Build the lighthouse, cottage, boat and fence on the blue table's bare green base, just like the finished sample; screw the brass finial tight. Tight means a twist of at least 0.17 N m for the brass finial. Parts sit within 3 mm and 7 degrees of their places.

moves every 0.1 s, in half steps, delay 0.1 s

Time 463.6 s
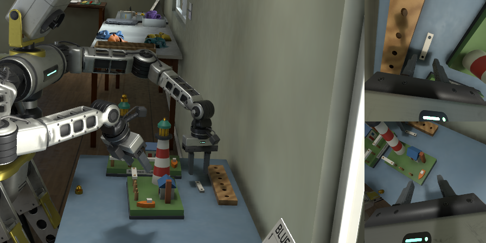C516 R479639606542579545574500433059e406600530 L523675686500600498403499474041e471593729

R511478422500534500500 L507512487
R511478422500534500500
R511478422500536500500 L500500500500500500500
R511478422500536500500
R510478423500534500500
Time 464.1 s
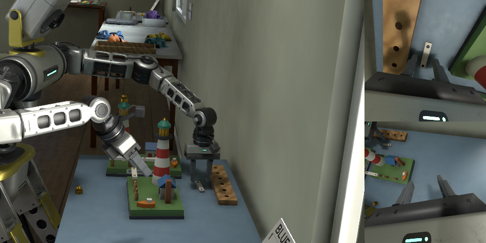C516 R482634587553579531550500414059e393594527 L524678683500600500402500481041e472595724

R508478422499534501500
R507480423499536501500
R507480426499536499500
R506480431499532499500
R504482435500530500500
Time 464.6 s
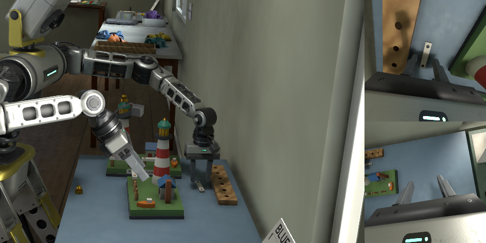C516 R484627563561579509516500401059e386590526 L524678683500600500402500481041e472595724

R503488450500524500500
R504492467500516500500
R501494484500508500500
R500498494
hold
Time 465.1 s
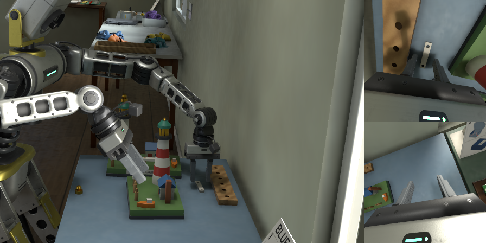C516 R485624552562579498497500400059e384589526 L524678683500600500402500481041e472595724

hold
hold
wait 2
L500512500500500500495
L500524500
L500528500
